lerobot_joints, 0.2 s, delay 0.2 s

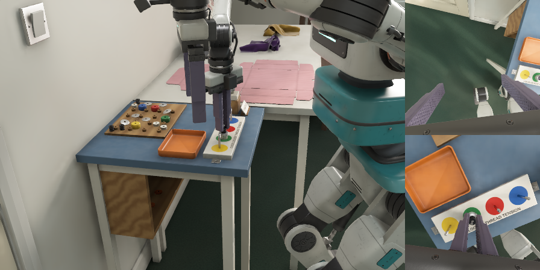R joints 111 35 -120 118 -82 67 -49, 380 -137 56, 0 0 -100, -81 -59 0, 15. L joints 118 33 -98 87 -67 98 -126, 481 166 258, 0 0 -100, 0 -100 0, 128. Torso joints 280. Base. Camera 544 917 561, -9 -89 -45, -99 12 -4
{"right_j1.pos": 110.7, "right_j2.pos": 34.9, "right_j3.pos": -119.5, "right_j4.pos": 118.2, "right_j5.pos": -82.3, "right_j6.pos": 67.1, "right_j7.pos": -49.0, "right_grip.pos": 11, "left_j1.pos": 117.5, "left_j2.pos": 33.1, "left_j3.pos": -98.5, "left_j4.pos": 87.1, "left_j5.pos": -67.4, "left_j6.pos": 98.0, "left_j7.pos": -126.2, "left_grip.pos": 100, "t1.pos": 280.4, "forward.pos": 0.0, "left.pos": 0.0, "turn_left.pos": 0.0}

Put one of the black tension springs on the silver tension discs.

{"right_j1.pos": 110.6, "right_j2.pos": 35.0, "right_j3.pos": -119.5, "right_j4.pos": 118.2, "right_j5.pos": -82.4, "right_j6.pos": 67.0, "right_j7.pos": -48.9, "right_grip.pos": 27, "left_j1.pos": 117.5, "left_j2.pos": 33.1, "left_j3.pos": -98.5, "left_j4.pos": 87.1, "left_j5.pos": -67.4, "left_j6.pos": 98.0, "left_j7.pos": -126.2, "left_grip.pos": 100, "t1.pos": 280.4, "forward.pos": 0.0, "left.pos": 0.0, "turn_left.pos": 0.0}
